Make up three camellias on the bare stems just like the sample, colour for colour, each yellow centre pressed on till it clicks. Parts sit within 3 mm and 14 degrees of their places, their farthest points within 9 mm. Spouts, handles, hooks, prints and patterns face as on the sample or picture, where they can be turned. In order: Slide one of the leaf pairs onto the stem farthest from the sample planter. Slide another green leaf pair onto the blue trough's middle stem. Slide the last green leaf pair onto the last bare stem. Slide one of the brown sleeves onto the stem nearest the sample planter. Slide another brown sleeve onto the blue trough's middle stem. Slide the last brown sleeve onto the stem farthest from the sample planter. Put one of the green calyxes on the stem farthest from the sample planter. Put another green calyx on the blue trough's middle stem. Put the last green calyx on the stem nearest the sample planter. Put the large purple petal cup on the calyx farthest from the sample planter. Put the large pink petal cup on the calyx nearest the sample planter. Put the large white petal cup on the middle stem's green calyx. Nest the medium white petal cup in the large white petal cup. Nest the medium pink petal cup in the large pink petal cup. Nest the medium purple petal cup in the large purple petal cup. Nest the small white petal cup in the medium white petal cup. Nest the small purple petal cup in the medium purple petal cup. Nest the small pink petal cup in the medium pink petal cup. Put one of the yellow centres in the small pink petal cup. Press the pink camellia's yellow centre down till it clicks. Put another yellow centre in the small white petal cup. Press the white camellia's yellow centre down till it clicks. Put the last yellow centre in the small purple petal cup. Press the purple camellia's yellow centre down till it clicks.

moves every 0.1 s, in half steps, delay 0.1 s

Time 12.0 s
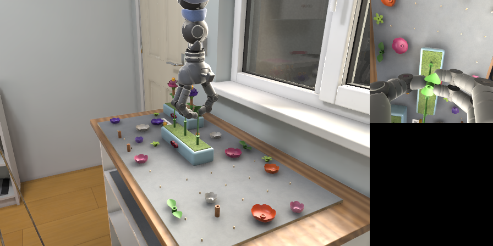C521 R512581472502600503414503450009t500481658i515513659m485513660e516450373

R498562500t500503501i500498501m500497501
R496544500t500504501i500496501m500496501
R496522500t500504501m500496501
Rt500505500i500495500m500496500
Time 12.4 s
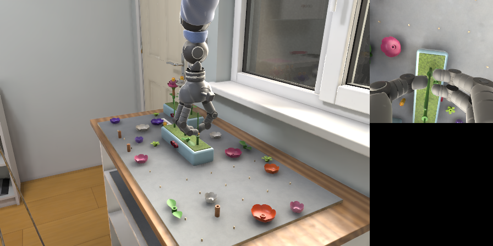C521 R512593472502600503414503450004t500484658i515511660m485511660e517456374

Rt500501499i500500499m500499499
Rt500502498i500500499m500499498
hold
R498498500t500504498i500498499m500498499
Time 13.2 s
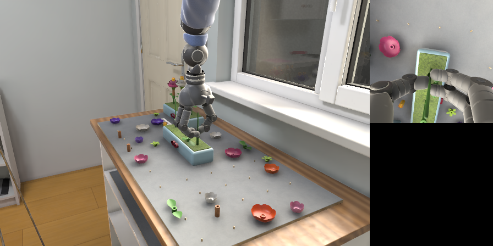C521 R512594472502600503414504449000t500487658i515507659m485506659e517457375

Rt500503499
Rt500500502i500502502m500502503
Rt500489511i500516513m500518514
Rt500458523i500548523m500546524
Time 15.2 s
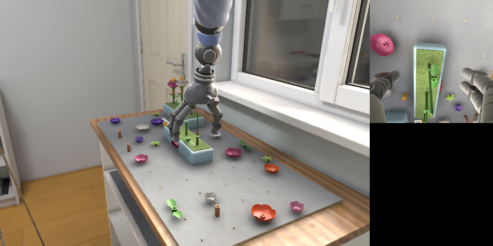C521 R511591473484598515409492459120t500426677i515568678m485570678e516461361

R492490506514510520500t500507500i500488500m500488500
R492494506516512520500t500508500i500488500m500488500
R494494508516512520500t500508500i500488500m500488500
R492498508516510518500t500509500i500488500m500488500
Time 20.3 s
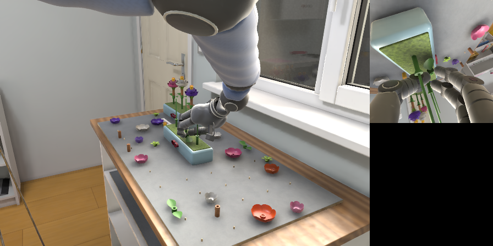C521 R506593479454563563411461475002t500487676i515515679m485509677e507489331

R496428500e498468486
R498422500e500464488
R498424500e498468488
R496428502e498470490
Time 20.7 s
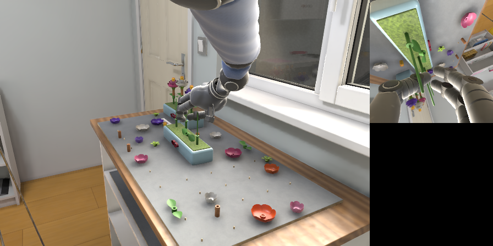C521 R505578480455563563411461475000t500488676i515512678m485509677e507482327

R498438502t500503501i500495500m500497501
R496452502
R498468500t500503501
Rt500502499i500498499m500498499
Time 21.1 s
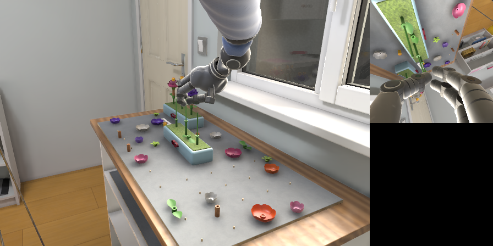C521 R505565480455563563411461475000t500490676i515509678m485508678e506477325

Rt500502499i500498499m500498499
Rt500502499
hold
Rt500499500i500501500m500501500
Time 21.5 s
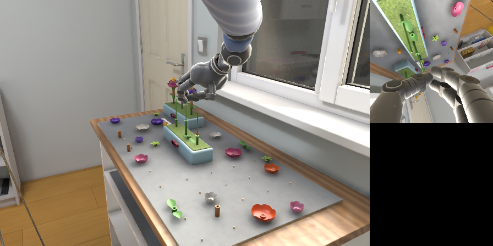C521 R506564480454563563411461475000t500491676i515508677m485507678e506476325

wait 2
Rt500499500i500501500m500501500
Rt500499500i500501500m500501500
Ri500501500
Rt500499500i500501500m500501500
Rt500499500i500501500m500501500
Rt500499500i500501500m500501500
Rt500499500i500501500m500501500
Rt500499500i500501500m500501500
Rt500499500i500501500m500501500
Rt500499500i500501500m500501500
Rt500499500i500501500m500501500
R498512502506502502500t500499500i500501500m500501500
R500534504514504506500t500499500i500501500m500501500
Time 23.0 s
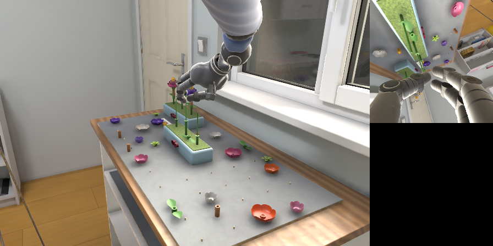C521 R506564480454562563411461475000t500488676i515511677m485510678e506476325

R504552504520506508500t500499500i500501500m500501500
R504562504526508508500t500499500i500501500m500501500
R502566504528508510500t500499500i500501500m500501500
R502566504528508510500t500499500i500501500m500501500
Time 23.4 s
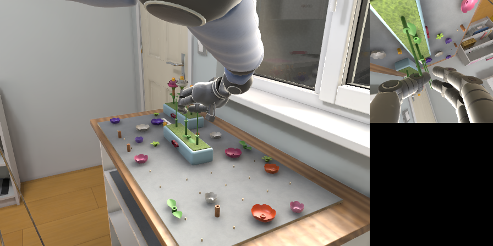C521 R507575481454549574413460472002t500487676i515512677m485511678e504487322

R502564506524508508500t500499500i500501500m500501500e488566500
R500564504516508504500t500498500i500501500m500501500
R498560504510504502500i500501500m500501500
R498550502t500498500i500501500m500501500
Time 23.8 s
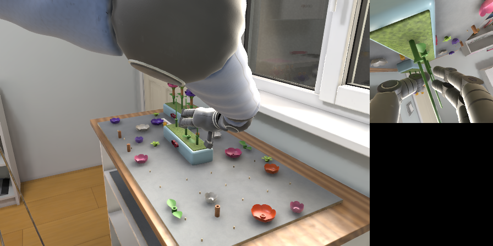C521 R507589482455535582414459470004t500485676i515512678m485512678e501500321

R498532500t500498500i500501500m500501500
R498512500t500498500i500501500m500501500
Rt500498500i500501500m500501500
Ri500501500m500501500
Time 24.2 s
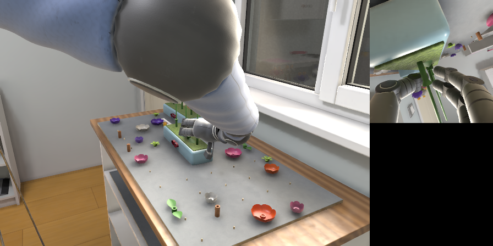C521 R508595482455534582414459470008t500483676i515513678m485513678e501505323

Ri500507500m500508500
hold
R498500500500502498500m500506500
R498502500
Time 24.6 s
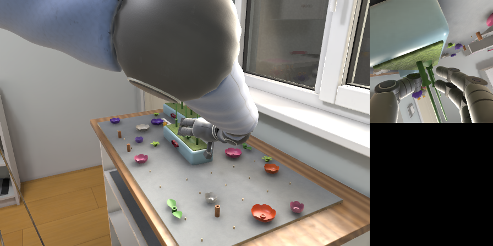C521 R508595482455534583414460470015t500482676i515519678m485519678e501505323

R496504502
R496506502
R498508502
hold
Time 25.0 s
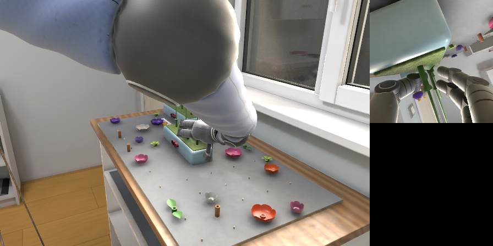C521 R507597482456534583413460470016t500482676i515520678m485520678e501506323

hold
hold
R496498500
hold
R496498500
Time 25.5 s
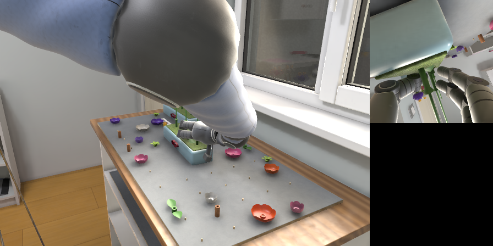C521 R507598482456534583413460470016t500482676i515520678m485520678e501506323

hold
hold
R498498500
hold
hold
R496498500
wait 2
Ri500498500
hold
Ri500498500
Rt500500501i500497500
hold
Ri500497500
R498498502i500497499
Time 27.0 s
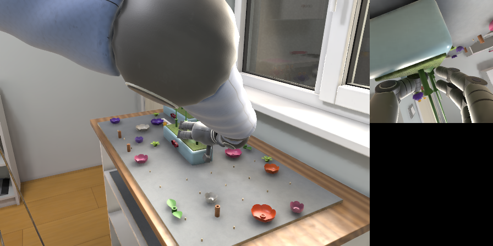C521 R507598482456534583413460470013t500482677i515517678m485520678e501506323

Rt500499500i500497499
Ri500497499
Rt500498499i500497500
hold
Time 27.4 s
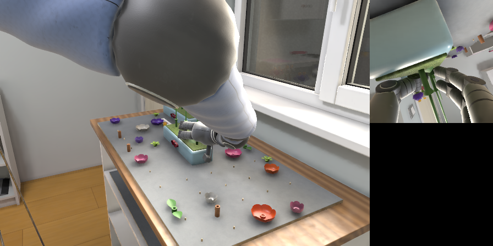C521 R507598482456534583413460470012t500483677i515514677m485520678e501506323

Ri500497500
Ri500497499
Rt500499501i500496499
Rt500500501i500496498
R498494500t500502501i500496498
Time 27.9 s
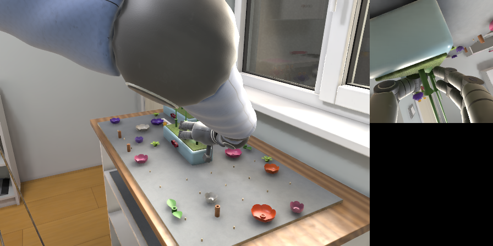C521 R507598482456534583413460470012t500482676i515512677m485520678e501506323

R496488500i500496498
R494476498
R492464496i500497500
R492452494t500502499i500498500
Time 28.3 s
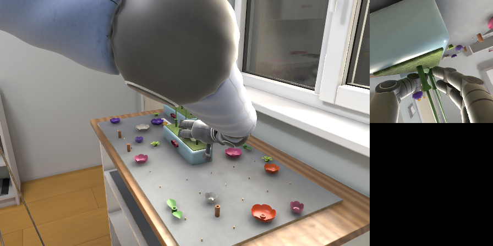C521 R507596482456534583413460470011t500482677i515510676m485520678e500505322

R494440496e498470482
R496432500
R498426502
R498426502
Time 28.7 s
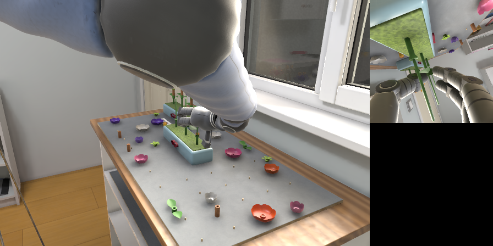C521 R506582481456535583413460471011t500482677i515510677m485520678e499498317

R496428502
R498440500
R498450500
R498466502
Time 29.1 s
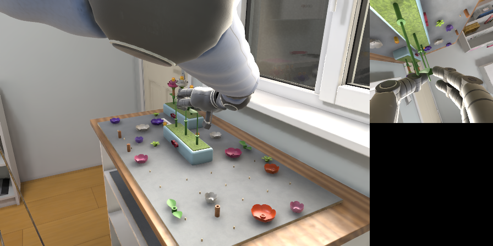C521 R506570481456535583413460471011t500482677i515510677m485520678e499494314

R496482502
hold
hold
hold
R498484500e502490500
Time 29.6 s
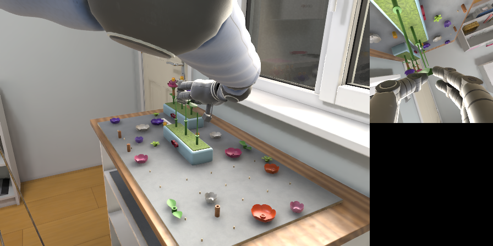C521 R506566481456535583413460471011t500482677i515510677m485520678e498493313

R496472500498498500500
R496468498492492494500
R494476494486484486500
R492488488482480482500
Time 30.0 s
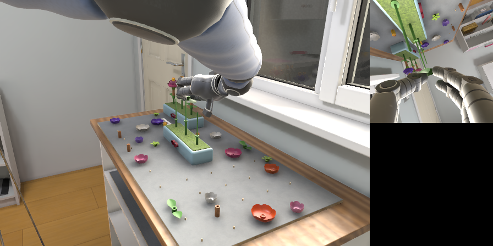C521 R506561480454539580413462469011t500482677i515510677m485520678e500487315

R490500484482478482500
R490508482482478482500
R490510482482478480500
R490512484484478480500
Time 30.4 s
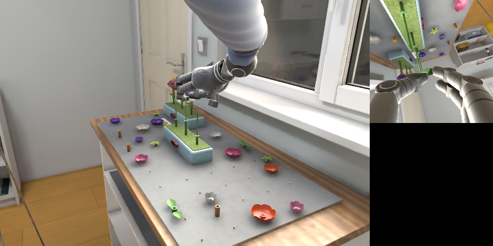C521 R505562477449552569414468461011t500482677i515510677m485520678e503480319

R490514484484478478500
R490514484484478478500
R490512486486480478500
R490514486486478476500e516458542
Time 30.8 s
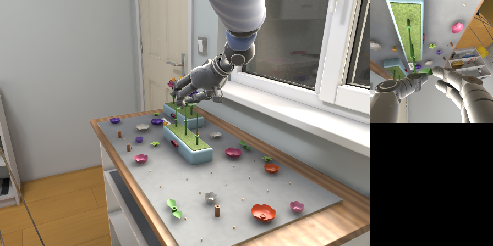C521 R503565473449566555416476450011t500482677i515510677m485520678e507472326

R488514486486478476500e516460540
R490514486488480476500e512462534
R488516486490480476500e510468530
R490514486490478476500e510476532
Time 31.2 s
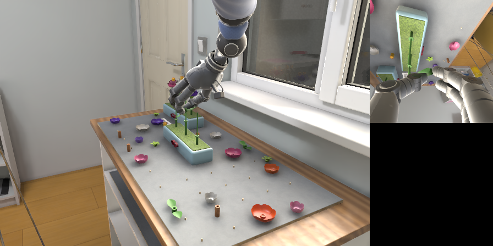C521 R502569469454579541422485440011t500482677i515510677m485520678e509464333

R490516486492478476500e508478528
R490516488492480476500
R488516486494480474500
R488516486494478474500
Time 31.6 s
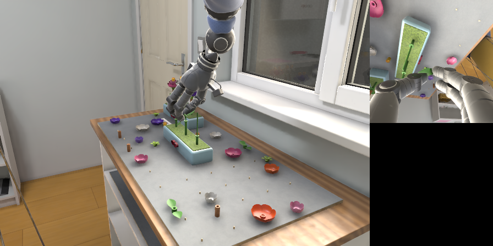C521 R501573466463588530430495429011t500482677i515510677m485520678e511458339

R488516486496480476500
R488516488498480474500
R490518486498480474500
R488518486498480476500
